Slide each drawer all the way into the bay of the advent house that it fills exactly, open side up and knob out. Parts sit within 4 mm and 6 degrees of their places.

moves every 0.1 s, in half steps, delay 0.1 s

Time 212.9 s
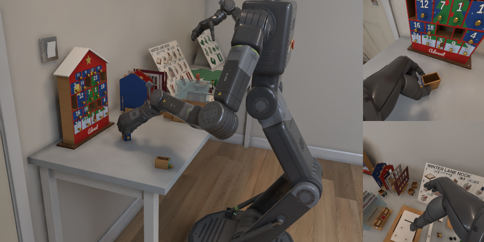C521 R532562730483587453406500534096t515488623i521606624m504606625r487607622l472604602e618565713 L451635575478581554593500537014t515474625i515434626m507456574r490460566l479461559e533593496

Lt501493498i502508498m500500499r500499499
Lt501488497i502513496m500500497r500500497l501500497
Lt501485496i502515495
Lt501485496m500500497r500500497
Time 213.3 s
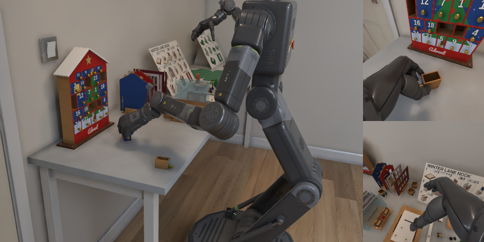C521 R532562730483587453406500534096t515488623i521606624m504606625r487607622l472604602e618565713 L451636575478581554593500537013t515473624i515435626m507456572r490460564l479461558e534593496

L498494498t501484496m500500497r500500497l501500498
L496466496502492500500m500500497r500500497l500500498
L489432487502484500500m500500497r500500497l500500498
L474406465504470502500m500500497r500500497l500500498e486494499
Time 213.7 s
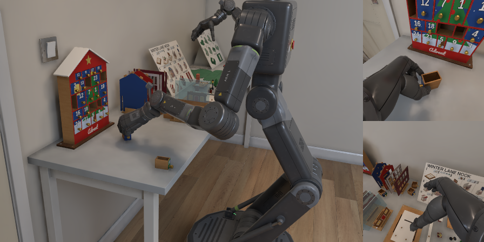C521 R532562730483587453406500534096t515488623i521606624m504606625r487607622l472604602e618565713 L451632575477581554592500540013t515473624i515436625m507456569r491460561l479461555e533593496

L455394442504456502500e478492503
L437398427504448504500m500500497r500499498l500499498e469496515
L422406424504446504500e456498530
L407422431504446504500e442498547
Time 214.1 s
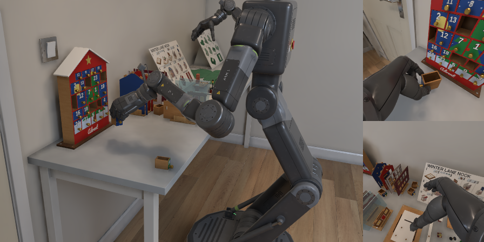C521 R532562730483587453406500534096t515488623i521606624m504606625r487607622l472604602e618565713 L440612563459579546575500566013t515473624i515436625m507456565r491460558l479460552e527592498

L398436449504448504500m500499498r499499499l500499499e431494565
L405460477502460504500e435492569
L424482502502478502500e447490559
L455494510500490502500r500499499l500499499
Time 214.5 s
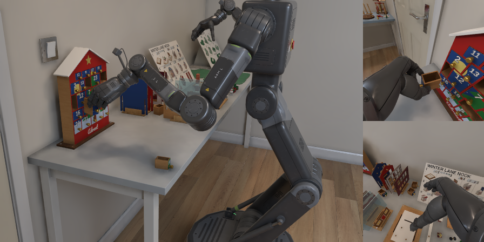C521 R532562730483587453406500534096t515488623i521606624m504606625r487607622l472604602e618565713 L421601554445577533551500586013t515473624i515435625m507455563r490459557l478459551e514590511

L484498503
hold
hold
hold
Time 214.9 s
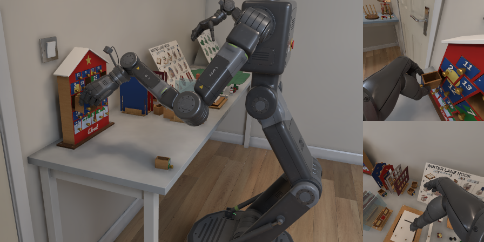C521 R532562730483587453406500534096t515488623i521606624m504606625r487607622l472604602e618565713 L417600555444576531549500587013t515473624i515435625m507455563r490458556l478458551e513590513

hold
hold
L500500498
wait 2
L492498500504500500500
L486500499506498498500
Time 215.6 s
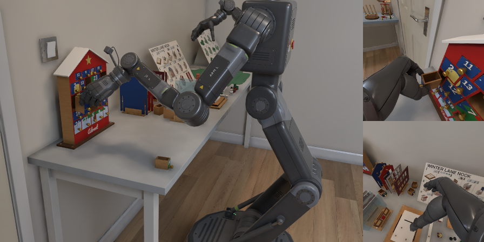C521 R532562730483587453406500534096t515488623i521606624m504606625r487607622l472604602e618565713 L417600555443576532549500587013t515473624i515436625m507455563r490458556l478458551e513590513

L482502499
L484502499502496498500
L479498511496482492500
L475494523495470486500
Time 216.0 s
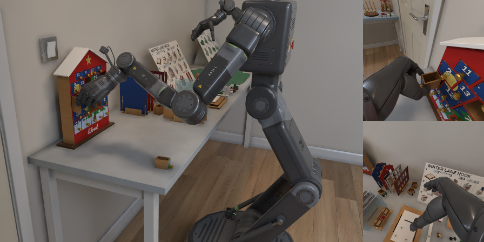C521 R532562730483587453406500534096t515488623i521606624m504606625r487607622l472604602e618565713 L414601555444576532547498588013t514473624i515436625m507455563r490458556l478458551e511589515

L479492521494474490500
L492496510
hold
hold
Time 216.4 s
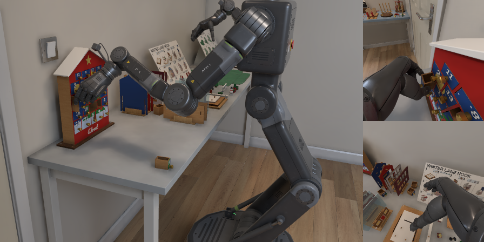C521 R532563730483586453406500534096t515488623i521606624m504606625r487607622l472604602e618565713 L410600559445580521534498594013t514473624i515435625m507455563r490458556l478458551e505587526

hold
hold
hold
hold
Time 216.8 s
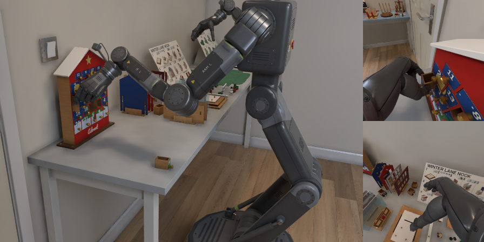C521 R532562730483587453406500534096t515488623i521606624m504606625r487607622l472604602e618565713 L411600559445580522534498594013t514473624i515435625m507455563r490458556l478458551e505587526

hold
L502498498
Lt503484496i502514496r500499500
hold
hold
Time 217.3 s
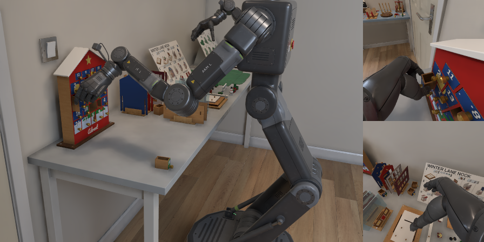C521 R532562730483587453406500534096t515488623i521606624m504606625r487607622l472604602e618565713 L411600559444580522534498594013t515473624i515435625m507455563r490457556l478458551e505587526

L488498501500500498500t501492498i501507498
L478498505t499500500i500501500r500501500
L480498505t499501500i500499500
Lt500502500i500499500
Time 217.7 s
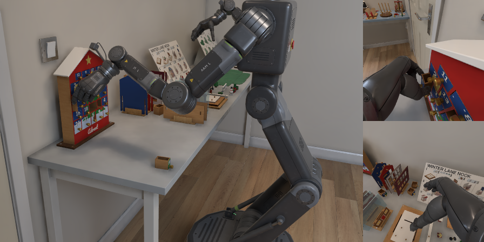C521 R532562730483587453406500534096t515488623i521606624m504606625r487607622l472604602e618565713 L408600560445581521534498594015t514474625i515434626m507455563r490458556l478458551e503585528

L500500498500500502500t500502500i500498500
L504500496t500503500i500498500
L514500493t500507500i500492500m500501504r500500503l500501503
L528502491t500512500i500487500m500501506r500501503
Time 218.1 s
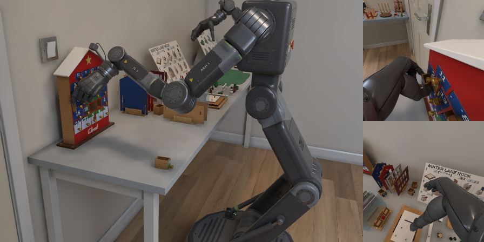C521 R532562730483587453406500534096t515488623i521606624m504606625r487607622l472604602e618565713 L408600560445580521534498594021t514478625i515430626m507455564r490458557l478458551e504586528

L554514505t500515500i500483500m499500506r500501507l501502506e527522481
L571524521m499500506l500501503
L554522533m500500505
L520512535t501503500m500501504r500500502l500500502
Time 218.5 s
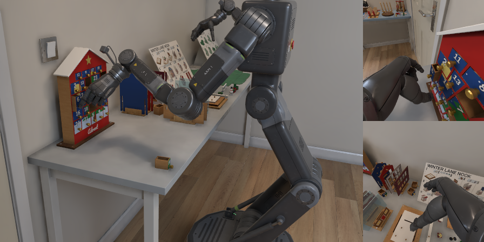C521 R532562730483587453406500534096t515488623i521606624m504606625r487607622l472604602e618565713 L419603562445580521534498594042t514492625i515414626m506456571r490459563l478460556e508590525

L485504527t501501500r500500502
L467502518
L467500510r500500502l501500502
L478500505
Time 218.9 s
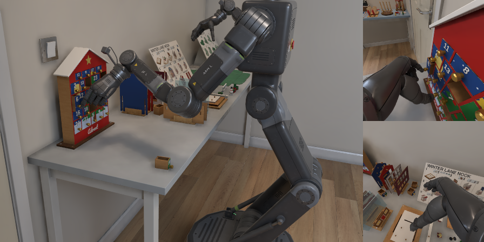C521 R532562730483587453406500534096t515488623i521606624m504606625r487607622l472604602e618565713 L415604568445580521534498594044t515494625i515413626m506457574r490459565l478460558e507589531

L488498501
L496498500500502500500l500501501
L520496495498518496500
L545494490494536492500e521510435
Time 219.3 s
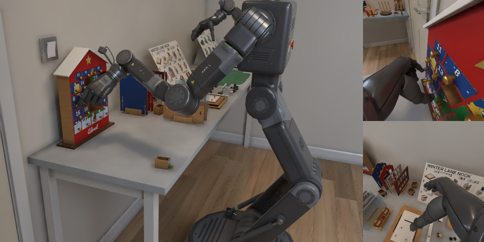C521 R532562730483587453406500534096t515488623i521606624m504606625r487607622l472604602e618565713 L415604569446581523538498593044t515494625i515413626m506457574r490459566l479461560e507589531

L562490495487558489500e526504411
L568486511483574487500e520492411
L569482529479582489500e514484421
L566482541478586491500e505476432
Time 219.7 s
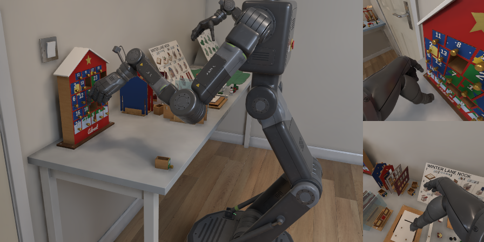C521 R532562730483587453406500534096t515488623i521606624m504606625r487607622l472604602e618565713 L429602571467588534576503565044t515494625i515413626m506457574r490459566l479461560e511588513

L566486551476586495500e499472444
L563488555476584499500
L563490561476586501500
L563490565478586505500
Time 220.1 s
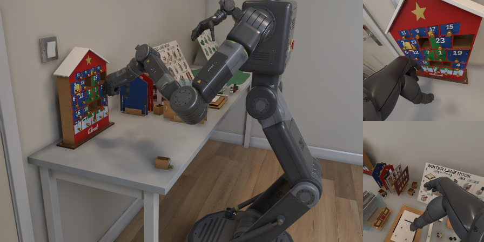C521 R532562730483587453406500534096t515488623i521606624m504606625r487607622l472604602e618565713 L443600582489595531599509509044t515494625i515413626m506457574r490459566l479461560e510583504

L561494569480584509500
L559498573481584513500
L556502577483584517500
L554506579485584519500
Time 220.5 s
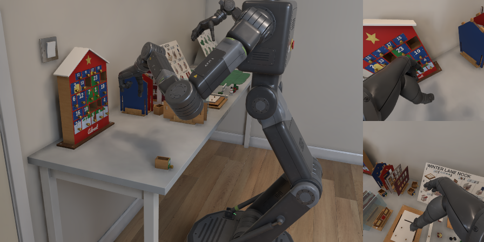C521 R532562730483587453406500534096t515488623i521606624m504606625r487607622l472604602e618565713 L456600597496598520586514450044t515494625i515413626m506457574r490459566l479461560e506579504

L554510583489584521500
L552514587493584522500
L550518591497584524500
L546522590501584524500
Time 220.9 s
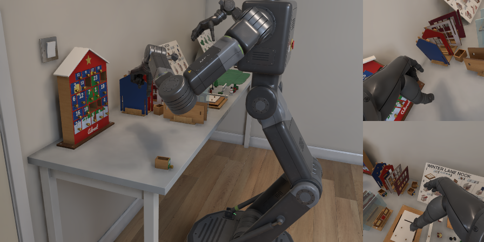C521 R532562730483587453406500534096t515488623i521606624m504606625r487607622l472604602e618565713 L466603612492598517547518414044t515494625i515413626m506457574r490459566l479461560e502577508

L543530594505584524500
L539536598507584522500
L535544602511582521500
L529552604513578519500e481500605
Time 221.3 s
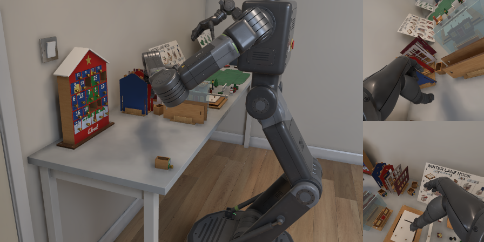C521 R532562730483587453406500534096t515488623i521606624m504606625r487607622l472604602e618565713 L475609632488596525488524404044t515494625i515413626m506457574r490459566l479461560e496575520

L525566605513558515500e498512616
L519576603508534508500e514518619
L516578579504514504500e523520597
L508570548e525520565
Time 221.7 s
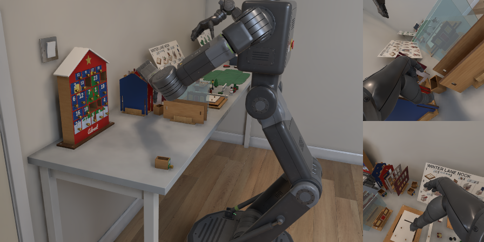C521 R532562730483587453406500534096t515488623i521606624m504606625r487607622l472604602e618565713 L480626655492593535453527416044t515493625i515413626m506457574r490459566l479461560e496578547

L501544518502500502500e517514531
L502518504
hold
hold
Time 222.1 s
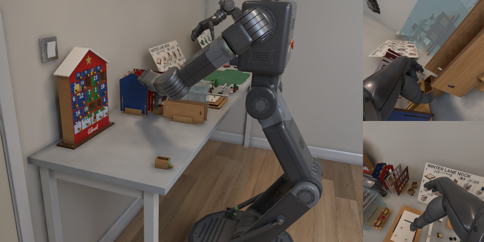C521 R532562730483587453406500534096t515488623i521606624m504606625r487607622l472604602e618565713 L480632658491593536452528417044t515494625i515413626m506457574r490459566l479461560e498580551

hold
L500510498t500497500i500504500
L498520496
L498526496t500497500i500504500
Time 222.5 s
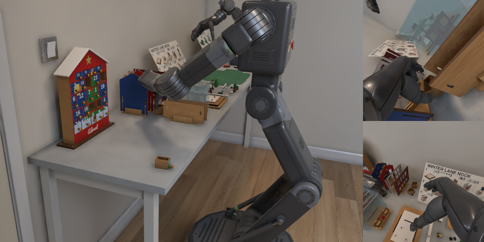C521 R532562730483587453406500534096t515488623i521606624m504606625r487607622l472604602e618565713 L480634658491593536452528416040t515492625i515416626m506457574r490459566l479461560e499581552

L498524496500500502500t500497500i500504500
L500518498t500497500i500505500
L500512498t500497500i500505500
Lt500497500i500505500
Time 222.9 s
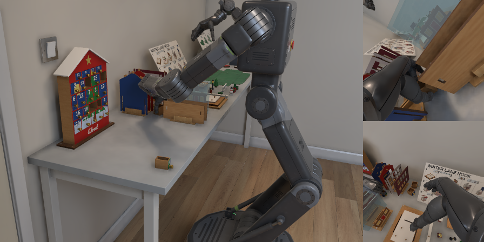C521 R532562730483587453406500534096t515488623i521606624m504606625r487607622l472604602e618565713 L480638658490593536452527416034t515488625i515421626m506457574r490459566l479461560e501582553

Lt500497500i500506500
Lt500496500i500506500
Lt500497500i500503500
Lt501492499i501508498m500500498r500500498l500499498
L500492498t501486498i502513497m500500497r500500497l501500497
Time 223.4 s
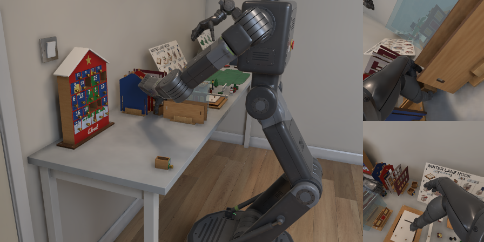C521 R532562730483587453406500534096t515488623i521606624m504606625r487607622l472604602e618565713 L480638658490593536452527416031t515487625i515425626m506457574r490459566l479461560e501582553

L502466496t501485498i502514497m500500497l501500497
L503436488t501484498i502514498m500500497r500500497l501499497
L498414458500498500500m500500497r500500497l501500497
L488412423500496500500m500500497l500500498
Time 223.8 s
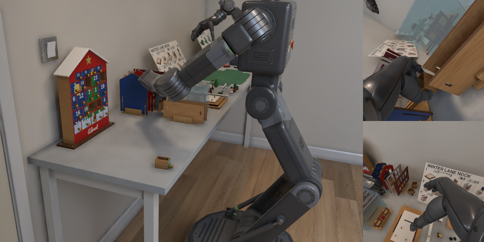C521 R532562730483586453406500534096t515488623i521606624m504606625r487607622l472604602e618565713 L480628655490593535453527416029t515486624i516426625m506457569r490459562l479460555e497579547

L471438388500494500500i501515497m500500497r500500497l500500498e477474389
L456468368e492480383
L447496359500496498500m500500497r499500497l500499498e507488390
L441512359e517492401
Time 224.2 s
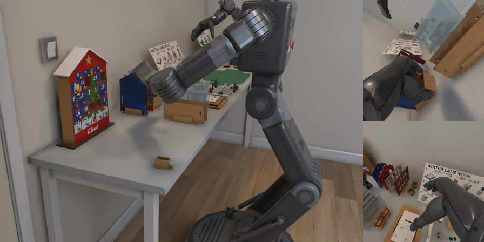C521 R532562730483587453406500534096t515488623i521606624m504606625r487607622l472604602e618565713 L472620630489593535456527414029t515486625i515426625m506457566r490460559l479460553e495575523

L439524365e522494419
L436534369500498500500m500499498r500499498l500499499e523496433
L436548373e523500447
L440558383500498500500e520506467
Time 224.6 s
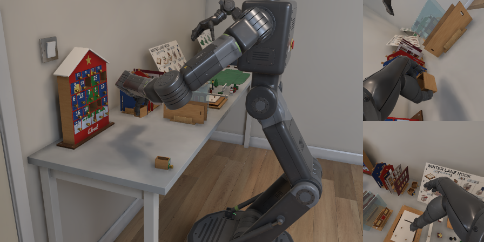C521 R532562730483587453406500534096t515488623i521606624m504606625r487607622l472604602e618565713 L459626603488593535457527414030t515486625i515426625m506456563r490459557l478459552e499574508

L456564416500498500500m500499499r500498499l500499499e514514491
L474560451e510516508
L491540482
hold
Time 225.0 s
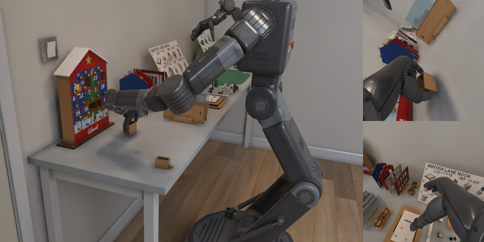C521 R532562730483587453406500534096t515488623i521606624m504606625r487607622l472604602e618565713 L453637591488593536458528414030t515486625i515426625m506455562r490457556l478458551e501576508

hold
hold
hold
Lt500492499i500507499
Lt499500500i500501500
